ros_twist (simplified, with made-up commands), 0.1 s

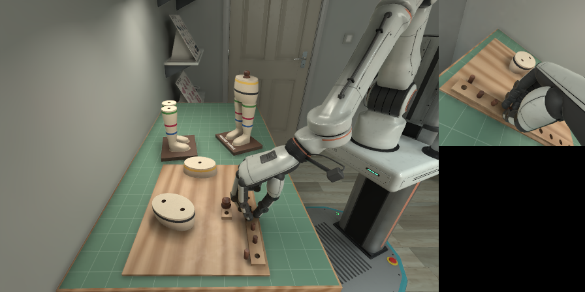R 655 104 39, 7 -2 -100, 90 -43 7, 0, tips 22 56 176, 34 75 178, 9 78 178, -14 57 89, -30 57 80. Base. Camera 910 464 492, -34 -79 -50, -92 39 1

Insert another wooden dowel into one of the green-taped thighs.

twist: {linear: {x: 0.001, y: 0.000, z: 0.059}, angular: {x: 0.00, y: 0.00, z: 0.00}}
gripper: {position: 0.000}
thumb: {thumb_x: 0.000, thumb_y: 0.000, thumb_z: 0.000}
index: {index_x: 0.000, index_y: 0.000, index_z: 0.000}
middle: {middle_x: 0.000, middle_y: 0.000, middle_z: 0.000}
ring: {ring_x: 0.000, ring_y: 0.010, ring_z: -0.014}
little: {little_x: -0.009, little_y: 0.008, little_z: -0.012}
cmd_vel: {linear: {x: 0.000, y: 0.000}, angular: {z: 0.00}}
